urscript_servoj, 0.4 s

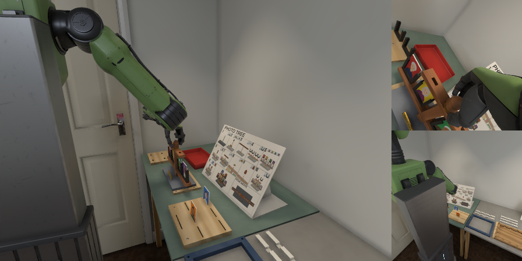R joints -16 41 111 -89 70, 338 -446 202, -17 -10 -98, 50 -87 0, 36, tips 15 21 125, 24 73 125, 6 72 125, -10 40 66. Torso joints 913. Base. Camera -659 -306 558, 93 -23 -28, -25 -97 -3
servoj([-0.2833, 0.7069, 1.9331, -1.5491, 1.2264])
rq_move(159)
set_thumb([0.015, 0.021, 0.125])
set_index([0.024, 0.073, 0.125])
set_middle([0.006, 0.072, 0.125])
set_ring([-0.010, 0.040, 0.066])
set_torso([0.913])
set_base([0.000, 0.000, 0.0000])

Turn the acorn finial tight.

servoj([-0.2746, 0.7009, 1.9243, -1.5470, 1.2196])
rq_move(193)
set_thumb([0.015, 0.027, 0.124])
set_index([0.024, 0.066, 0.125])
set_middle([0.006, 0.064, 0.125])
